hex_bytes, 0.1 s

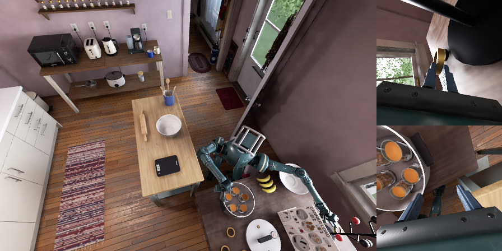R 321 1350 264, 0 100 1, -100 0 -3, 76. L 1310 1521 26, 59 46 -67, -30 89 34, 14. Base. Camera 1565, 4 83 55, 100 -4 0

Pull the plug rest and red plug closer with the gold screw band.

8008008008008008004E97CD81A7BC7E980A80AF06800800800
